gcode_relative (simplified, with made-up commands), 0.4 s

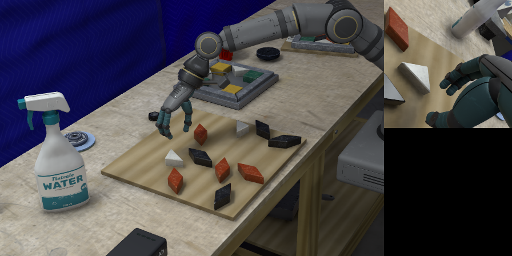R 492 423 71, 0 0 -100, 42 91 -1, 35, tips 13 16 104, 20 63 105, 6 63 106. Base. Camera -273 1466 802, 50 -72 -49, -83 -55 -4

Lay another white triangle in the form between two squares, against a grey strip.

G91 G1 X-13.1 Y39.1 Z-6.5 A0.2 B-0.1 C-2.9 S34.6
